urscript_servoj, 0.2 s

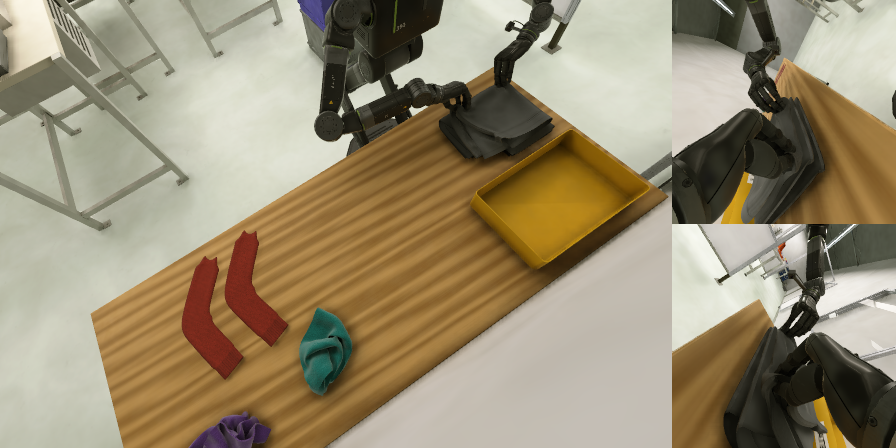R joints 48 39 -71 125 56 -36 -30, 343 46 862, 38 39 -84, -19 92 34, 3, tips 15 30 125, 21 46 124, 5 48 126, -13 48 122, -28 48 109. L joints 33 86 -59 121 145 -33 -118, 336 227 861, 40 -36 -84, 12 93 -34, 0, tips 14 -35 124, 24 -47 125, 4 -48 126, -13 -47 122, -28 -49 109. Torso joints 270. Base. Camera 908 -668 1786, -41 10 -91, 51 85 -14
servoj([0.8394, 0.6875, -1.2464, 2.1785, 0.9780, -0.6281, -0.5195]) # right
rq_move(248) # right
set_thumb([0.015, 0.030, 0.125]) # right
set_index([0.021, 0.046, 0.124]) # right
set_middle([0.005, 0.048, 0.126]) # right
set_ring([-0.013, 0.048, 0.122]) # right
set_little([-0.028, 0.048, 0.109]) # right
servoj([0.5700, 1.5076, -1.0224, 2.1197, 2.5221, -0.5695, -2.0570]) # left
rq_move(255) # left
set_thumb([0.014, -0.035, 0.124]) # left
set_index([0.024, -0.047, 0.125]) # left
set_middle([0.004, -0.048, 0.126]) # left
set_ring([-0.013, -0.047, 0.122]) # left
set_little([-0.028, -0.049, 0.109]) # left
set_torso([0.270])
set_base([0.000, 0.000, 0.0000])

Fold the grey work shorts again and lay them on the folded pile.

servoj([0.8540, 0.6776, -1.2463, 2.1794, 0.9787, -0.6719, -0.4931]) # right
rq_move(255) # right
set_thumb([0.018, 0.055, 0.116]) # right
set_index([0.019, 0.036, 0.120]) # right
set_middle([0.005, 0.042, 0.122]) # right
set_ring([-0.013, 0.049, 0.122]) # right
set_little([-0.028, 0.050, 0.109]) # right
set_thumb([0.017, -0.057, 0.116]) # left
set_index([0.020, -0.037, 0.120]) # left
set_middle([0.004, -0.042, 0.123]) # left
set_base([0.000, 0.000, 0.0001])
